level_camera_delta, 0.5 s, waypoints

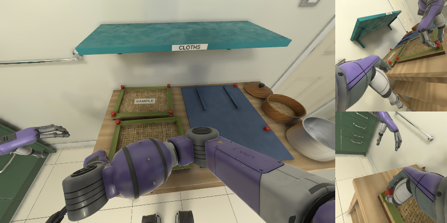R -231 455 96, 0 100 0, -64 0 77, 14, tips 15 33 124, 24 62 126, 7 61 125, -10 43 56. L -453 428 187, 24 94 25, -65 34 -68, 92, tips 15 7 125, 21 -100 126, 4 -100 125, -12 -101 122. Base. Head -5 50. Camera 516, 0 77 64, 100 0 0

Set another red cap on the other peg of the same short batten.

R500510501500500500486t501512497i499493498m499496498r500499501 L500500500500500500501t500500500i500500500m500499500r500500500 B500500500 E500500
